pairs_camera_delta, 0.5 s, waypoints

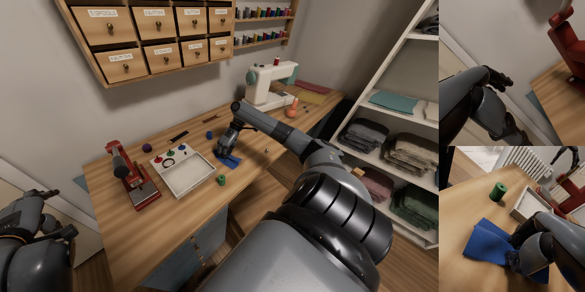R 40 43 738, -3 74 67, -73 43 -52, 0, tips 19 44 119, 25 60 124, 6 60 124, -14 58 122. L -433 180 389, -28 43 86, 59 78 -20, 96, tips 17 13 122, 29 -106 123, 6 -107 125, -18 -107 121. Base. Head -41 43. Camera 554, 0 -73 -68

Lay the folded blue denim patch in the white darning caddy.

R: position x=+1 y=-39 z=-37 rotation rx=+0.3 ry=+0.8 rz=-0.7 grip=-1 thumb thumb_x=+2 thumb_y=+20 thumb_z=-9 index index_x=-2 index_y=-19 index_z=-7 middle middle_x=+0 middle_y=-10 middle_z=-4 ring ring_x=+0 ring_y=-3 ring_z=-1 | L: position x=+0 y=+0 z=+1 | head pan=+0.4 tilt=+0.1
